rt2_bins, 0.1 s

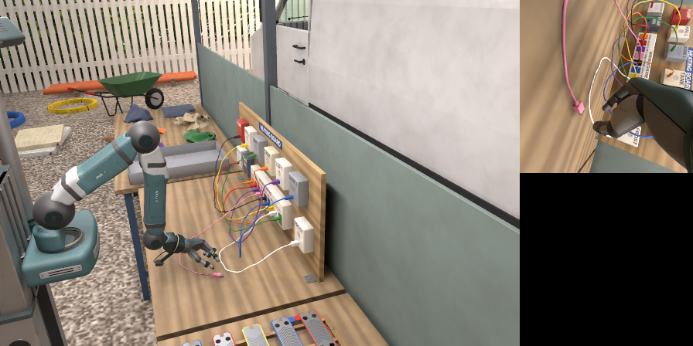R 519 14 65, 61 -50 -62, 63 78 0, 15, tips 15 26 124, 15 68 126, 6 44 74. Base. Camera 321 -1251 964, 27 88 -40, 95 -31 -4

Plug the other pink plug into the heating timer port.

0 128 128 121 128 128 128 216 128 128 128 128 128 128 128 128 128 128 128 128
